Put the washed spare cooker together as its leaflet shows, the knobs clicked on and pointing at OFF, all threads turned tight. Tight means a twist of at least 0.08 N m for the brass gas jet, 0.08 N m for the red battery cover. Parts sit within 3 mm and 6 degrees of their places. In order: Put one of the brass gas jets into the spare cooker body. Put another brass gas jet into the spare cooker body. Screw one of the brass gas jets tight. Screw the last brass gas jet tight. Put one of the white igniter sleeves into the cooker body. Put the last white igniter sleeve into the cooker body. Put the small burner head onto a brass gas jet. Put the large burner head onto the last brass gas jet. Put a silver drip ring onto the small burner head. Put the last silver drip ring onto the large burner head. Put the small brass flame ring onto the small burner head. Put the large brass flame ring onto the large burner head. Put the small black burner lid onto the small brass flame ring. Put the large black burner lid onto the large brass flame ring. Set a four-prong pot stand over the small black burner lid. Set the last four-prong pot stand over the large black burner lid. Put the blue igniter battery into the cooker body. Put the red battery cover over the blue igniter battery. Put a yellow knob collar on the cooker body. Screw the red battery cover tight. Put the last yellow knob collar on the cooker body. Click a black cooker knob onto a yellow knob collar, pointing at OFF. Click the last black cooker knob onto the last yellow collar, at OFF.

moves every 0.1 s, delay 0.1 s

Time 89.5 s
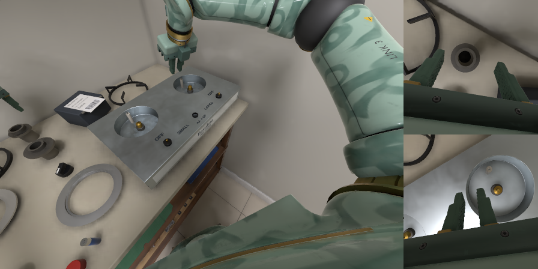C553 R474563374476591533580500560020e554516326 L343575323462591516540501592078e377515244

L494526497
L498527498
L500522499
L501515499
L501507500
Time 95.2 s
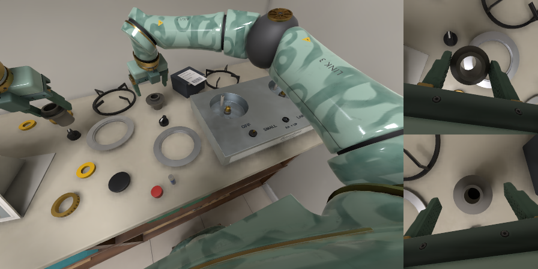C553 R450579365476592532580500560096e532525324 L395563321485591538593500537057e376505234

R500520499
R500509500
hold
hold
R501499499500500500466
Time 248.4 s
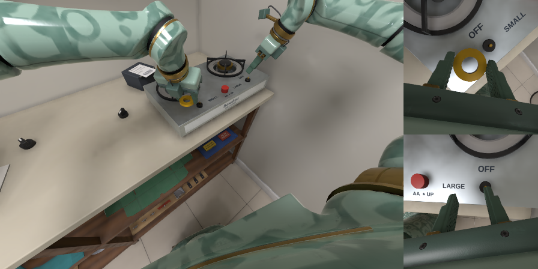C553 R548567382468591525562500578040e606523308 L488571342513592537595500468049e424512278

L511508505501503500500
hold
L500500500
L500499499500500500500
hold
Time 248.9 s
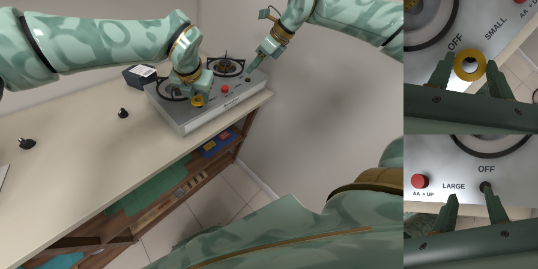C553 R548567382468591525562500578040e606523308 L495573345515592537592500461049e430515280

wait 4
R499499499 L499499499
hold
hold
hold
Re501505501 L502504504
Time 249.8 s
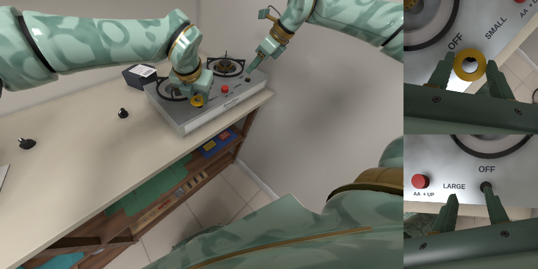C553 R548567382468591525562500578040e606523308 L495573345515592537592500462049e430515280

L504508509
L504510508
R500498499 L503507504
L501507500
L500507500
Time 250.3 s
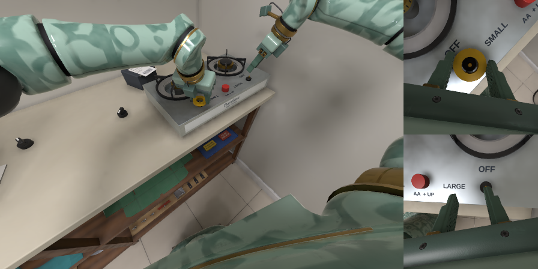C553 R548565381468591525562500578040e606522308 L497576347515592537592500461049e433517281

L500507500
L500506499
L500504499
hold
hold
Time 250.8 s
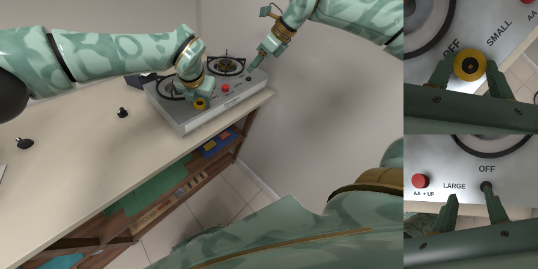C553 R548565381468591525562500578040e606522308 L497579348515592537592500462049e433519281

hold
L500499499500500500510
L500499499500500500509
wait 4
R500495499500500500530 L499494499500499500500
R500488499 L497484497500498500500
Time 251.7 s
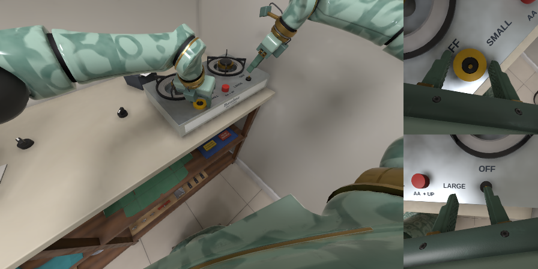C553 R548565381468591525562500578040e606522308 L497579347515592537592500462058e433519281

R500482499 L488477490500494500500
R500481499 L476477479499488501500
R500486499 L468481472499483501500
L466486471499482500500
L467490472499481500500
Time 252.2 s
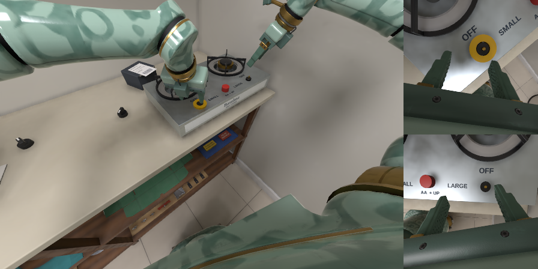C553 R548558381468591525562500578070e606520308 L490570342510592538596500474058e425509277

L468493472499481501500
L469494472499481501500
L468495471499481500500
L466495470499481500500
L464496467498481500500
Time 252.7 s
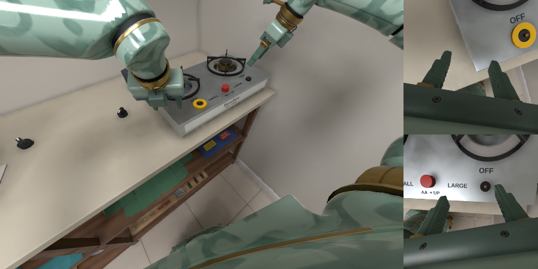C553 R548558381468591525562501578070e606520308 L471565326496592539599500511058e411501269

L466497469498483501500
L472498474499487501500
R500499500 L482498483499492500500
L492499492
hold
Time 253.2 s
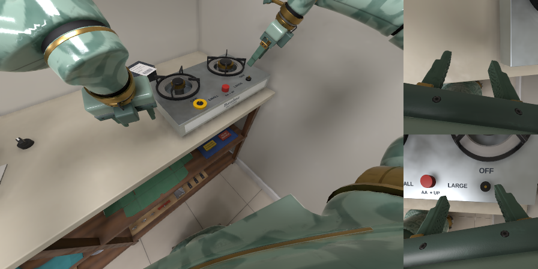C553 R548558381468591525562500578070e606520308 L456564312487593535593499536058e400498260

hold
hold
B501501502
B502504509
B505507517
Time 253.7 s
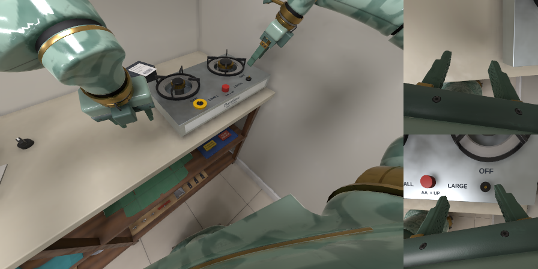C553 R548558381468591525562500578070e605520308 L455564312487593534593500537058e400498260

B507511527
B510515536
B512519544
B514522552
B516526559
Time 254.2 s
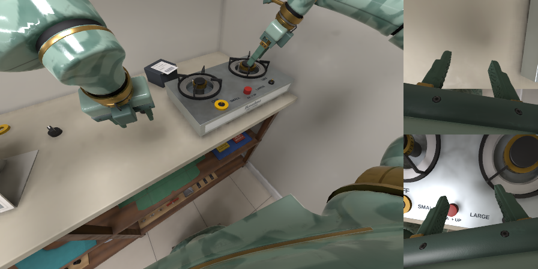C553 R548558381468591525562501578070e605520308 L455564312487593534593500537058e400498260

B517529566
B518531571
B519532576
B520534579
B521536581
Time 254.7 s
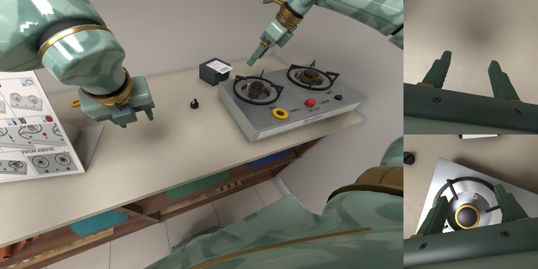C553 R548558381468591525562501578070e605520308 L455564312487593534593500537058e400498260

B522536583
B521536583
B521536582
L500499498 B521535580
B520533577
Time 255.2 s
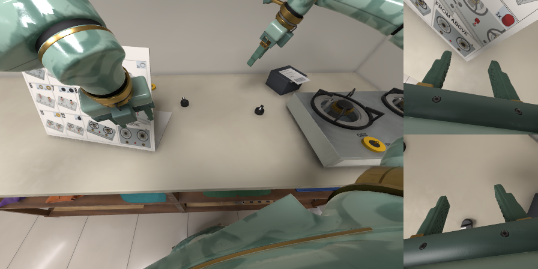C553 R548558381468591525562501578070e605520308 L455564311487593534593500537058e400498260

B518532572
B517530567
B516526562
B515523555
B513520547
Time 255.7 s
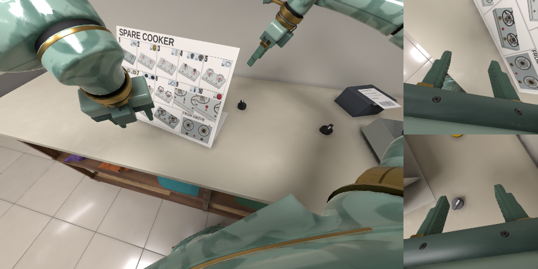C553 R548558381468591525562500578070e606520308 L455564312487593534593500537058e400498260

B510517538
B508513530
B506509521
B503504511
hold
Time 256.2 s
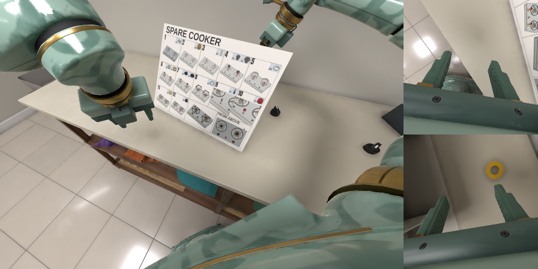C553 R548558381468591525562500578070e606520308 L455564312487593534593499537058e400498260

hold
hold
hold
R501509506
R504520514
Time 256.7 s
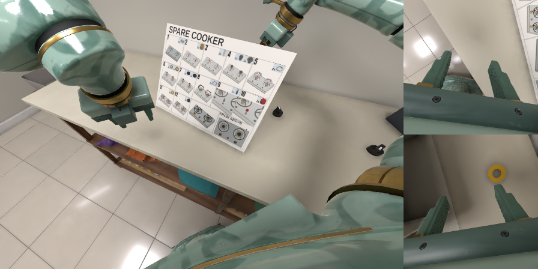C553 R548558381468591525562500578070e606520308 L455564311487593534593500537058e400498260

R505531522
R505536526
R506539528
R506538527501501500500
R505531522
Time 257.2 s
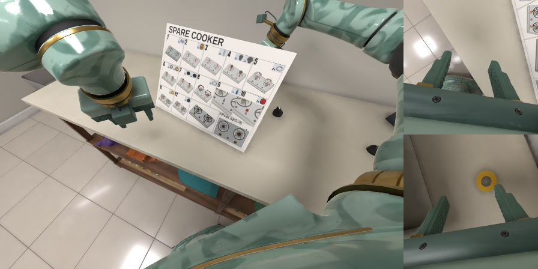C553 R551574392468592524562501578070e600525314 L455564311487593534593500537058e400498260

R504522516
R502511509
hold
hold
R500499499
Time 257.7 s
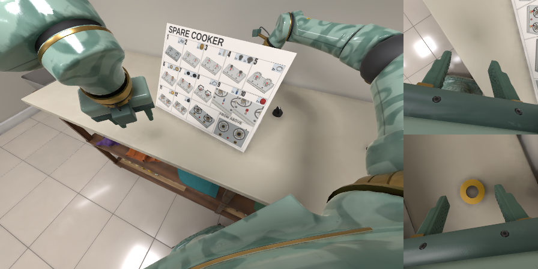C553 R552584400468591525563500578070e594529318 L455564311487593534593500537058e400498260

hold
hold
R498509501
R495519503
R495525502
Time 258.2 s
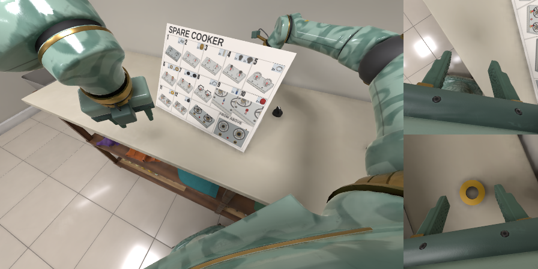C553 R552587400468591525563500578070e594530318 L455564312487593534593500537058e400498260

R497525501
R499521500
R500514500
R500507500
hold
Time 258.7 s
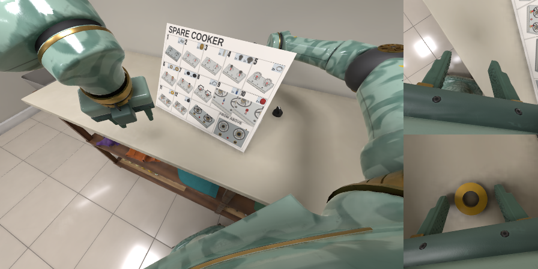C553 R551598401468591525563500578070e592535319 L455564311487593534593500537058e400498260

hold
R500499499500500500466
hold
hold
hold
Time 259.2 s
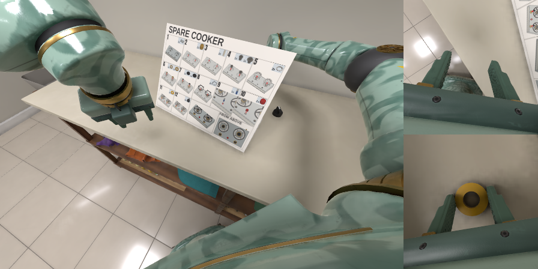C553 R551598401468591525563500578048e591536319 L455564312487593534593500537058e400498260

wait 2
R502486499 L504499489
R506472498 L508499478
R516461496 L512499467
R526457494 L514500463
R531456493 L513500467500500501500
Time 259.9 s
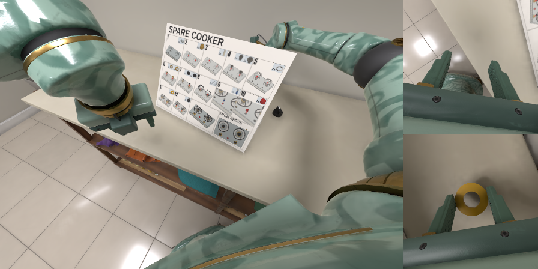C553 R554588400468591526563500578048e594531318 L458564303487593535593500537058e400496259

R534458492 L509500476
R536459492 L505500487
R537460492
R537461492e509484491
R537463493e505484492
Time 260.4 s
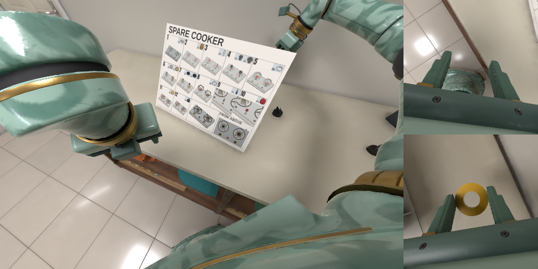C553 R572566396468591526563500578048e602524311 L462564293486593535593500537058e402494259

R530469494e502488495
R522478495e500491496
R512488497
hold
L500499499
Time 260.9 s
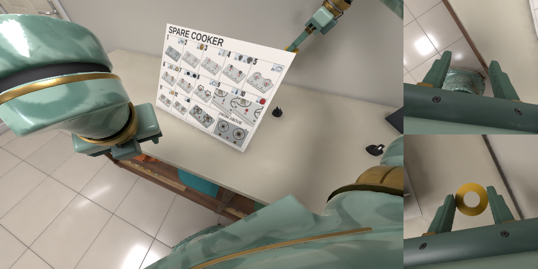C553 R586553393468591525563500578048e604518309 L462564293486593535593500537058e402494259

hold
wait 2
R500500500
hold
R500499500
R500499500
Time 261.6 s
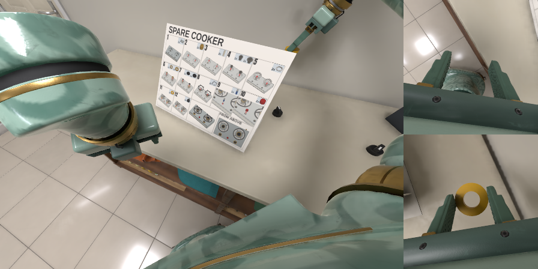C553 R586553393468592525563500578048e604518309 L462564293486593535593500536058e402494259

hold
hold
B500500498
B500498492
B500496483
B499494473
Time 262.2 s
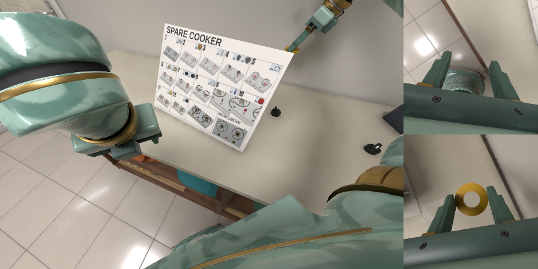C553 R586552393469592525563500578048e603518309 L463564293486593535593500536058e402494258

B499493464
B499491455
B498489447
B498487440
B498486434
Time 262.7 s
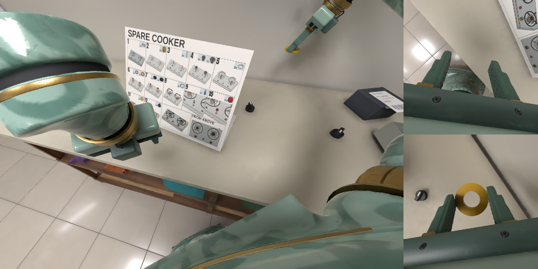C553 R586553393469592525563500578048e601518311 L462564293486593535593500536058e400494256

B497485428
B497485424
B497484421
B497483418
B497483417
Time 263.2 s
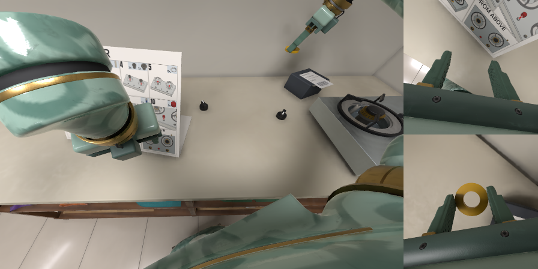C553 R586553393468592525563500578048e600518311 L462564293486593535593500537058e400494255

B497483418
B497483419
B497483421
B497484424
B498485429
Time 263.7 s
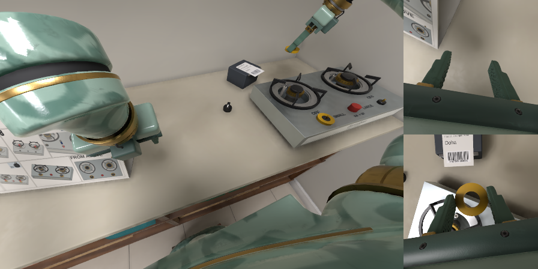C553 R586553393468591525563500578048e600518311 L462564293486593534593500537058e400494256

B498486434
B498488441
B498490448
B499491456
B499492464
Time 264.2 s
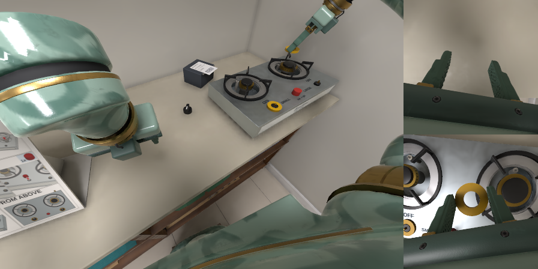C553 R586553393468591525563500578048e601518310 L462564293486593535593500537058e400494257

B499494474
B499496483
hold
hold
hold
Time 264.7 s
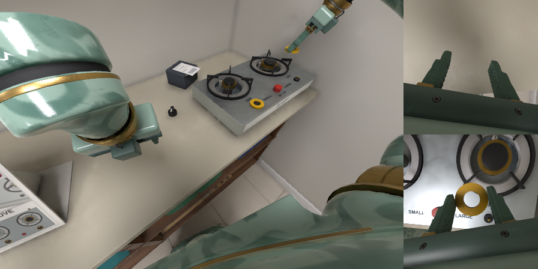C553 R586553393468591525563500578048e603518309 L462564293486593535593500537058e402494259

hold
hold
hold
hold
R508507496 L501503510
R517515492 L502507523
